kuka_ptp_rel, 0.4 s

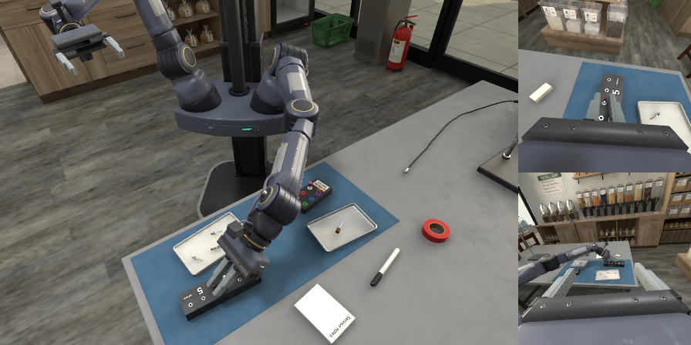R joints 7 -7 -18 107 62 66 77, 443 -245 378, 64 74 -22, 75 -66 -3, 110. L joints 9 89 73 16 126 -52 -55, 827 95 50, 54 -57 -61, -72 -69 0, 15. Torso joints 419. Camera 1160 259 701, -73 -12 -68, -12 99 -4

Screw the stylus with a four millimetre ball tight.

L: PTP_REL {A1 5.16, A2 -5.53, A3 -12.56, A4 20.54, A5 -9.73, A6 16.20, A7 31.72}
